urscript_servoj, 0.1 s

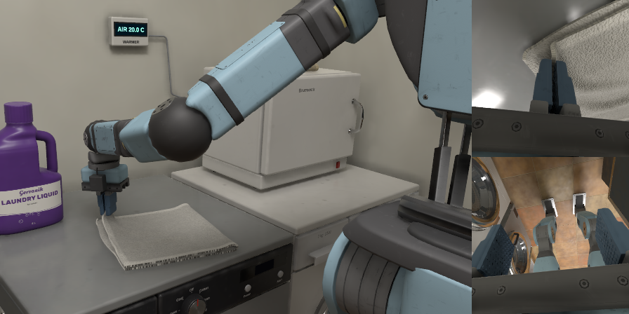R joints 34 -8 -38 78 16 -110 41, 589 33 1031, 0 0 -100, 0 -100 0, 94. L joints -51 15 74 76 57 -80 -42, -199 788 893, 4 -6 -100, 62 -78 7, 3. Torso joints 502. Camera -694 -201 1328, 65 72 -27, 75 -66 5
servoj([0.6020, -0.1392, -0.6560, 1.3659, 0.2747, -1.9197, 0.7208]) # right
rq_move(0) # right
servoj([-0.8937, 0.2621, 1.2838, 1.3196, 1.0014, -1.4036, -0.7379]) # left
rq_move(247) # left
set_torso([0.502])

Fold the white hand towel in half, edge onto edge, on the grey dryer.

servoj([-0.8955, 0.2666, 1.2867, 1.3132, 1.0043, -1.4041, -0.7418]) # left
rq_move(160) # left
